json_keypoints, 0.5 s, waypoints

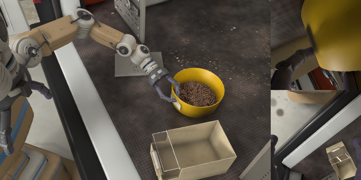R 279 49 424, 0 0 -100, 0 100 0, 126, tips 0 -74 146, 0 74 147. L 541 490 68, 80 -45 -39, 59 70 41, 0, tips 0 9 146, 0 -6 146. Camera 597 -159 888, -21 60 -77, 94 33 -1
{"right": {"points": [279.7, 49.1, 544.2, 279.3, -24.1, 424.3, 279.3, 122.0, 424.1], "thumb": [0.0, -74.4, 146.1], "index": [0.0, 73.6, 146.7]}, "left": {"points": [444.8, 543.9, 115.1, 547.1, 497.2, 72.2, 535.3, 483.2, 64.1], "thumb": [0.0, 9.4, 145.6], "index": [0.0, -6.0, 146.1]}}

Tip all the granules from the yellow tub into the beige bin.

{"right": {"points": [279.7, 49.2, 544.2, 279.5, -23.9, 424.2, 279.4, 122.2, 424.2]}, "left": {"points": [444.9, 542.7, 162.1, 547.4, 496.1, 119.4, 535.3, 481.7, 111.1], "thumb": [0.0, -12.6, 133.4], "index": [0.0, 25.2, 125.8]}}
